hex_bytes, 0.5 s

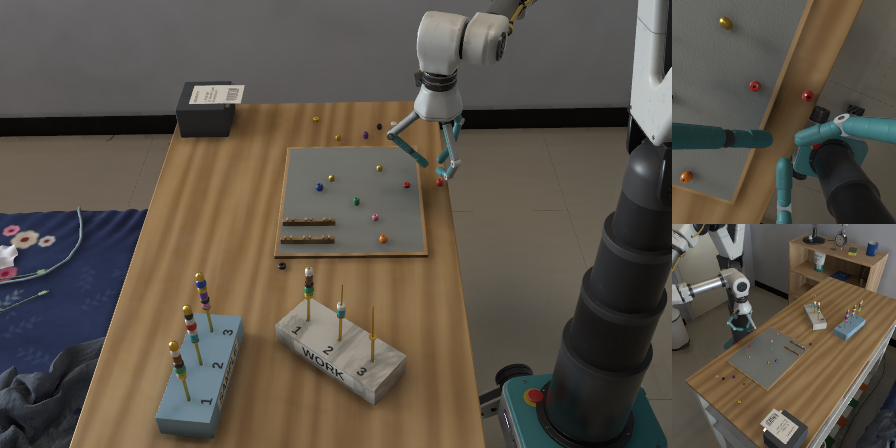R 159 871 1118, 1 100 0, 99 -1 -17, 23, tips 0 -18 167, 16 9 167, -15 9 168. Base. Camera 1729, -2 66 75, 100 4 0

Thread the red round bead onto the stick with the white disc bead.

98585BA18800800800DD9800800800800800800800800800800800800
